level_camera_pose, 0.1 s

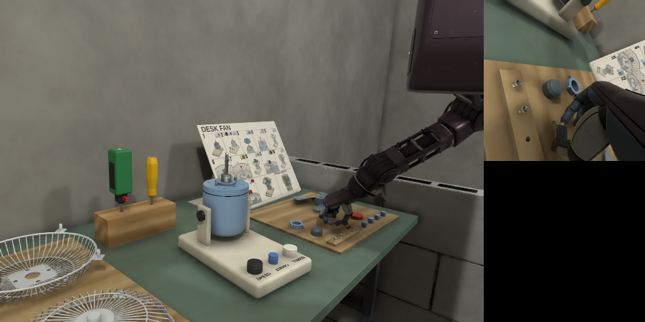R 264 337 848, 3 98 20, -98 -2 21, 0, tips 15 29 90, 15 47 92, 5 36 59, -8 34 53, -18 33 48. Base. Camera 363, 1 20 98, 100 -4 0
R566584462503598520402498521000t500500500i500500500m500500500r500500500l500500500 B500500500

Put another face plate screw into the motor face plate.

R568583460506592538402499520000t500502499i500498499r500500501l500500501
